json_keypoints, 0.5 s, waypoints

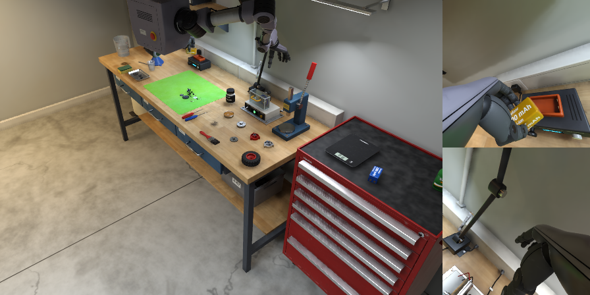R 487 -386 309, 0 0 -100, 100 0 0, 96, tips 15 -12 123, 26 105 124, 5 106 125, -16 106 122, -40 102 103. L 570 451 146, 0 1 -100, -91 -42 0, 33, tips 15 -22 124, 23 -70 125, 5 -69 125, -13 -68 122, -32 -65 110. Base. Camera -1053 -1469 1152, 56 56 -61, 69 -72 -3
{"right": {"points": [486.6, -386.1, 429.5, 428.6, -386.1, 309.5, 544.6, -386.0, 309.4], "thumb": [15.0, -12.1, 123.1], "index": [25.9, 105.4, 124.4], "middle": [5.0, 106.3, 125.3], "ring": [-16.1, 106.2, 121.7], "little": [-39.7, 102.0, 103.2]}, "left": {"points": [569.8, 449.9, 266.2, 545.8, 439.4, 146.2, 593.4, 461.7, 146.3], "thumb": [15.5, -22.0, 124.2], "index": [22.5, -69.8, 125.3], "middle": [5.0, -69.3, 125.4], "ring": [-12.7, -68.4, 122.0], "little": [-31.9, -65.2, 109.6]}, "base": [0.0, 0.0, 0.000]}

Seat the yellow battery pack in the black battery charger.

{"right": {"points": [486.8, -386.1, 429.5, 428.8, -386.1, 309.6, 544.8, -386.0, 309.5]}, "left": {"points": [614.6, 418.5, 253.5, 595.7, 421.2, 133.5, 633.1, 415.2, 133.5], "thumb": [16.5, -48.0, 117.2], "index": [21.5, -55.1, 121.4], "middle": [5.0, -61.8, 123.2], "ring": [-12.6, -64.7, 121.0], "little": [-32.2, -65.7, 109.6]}}
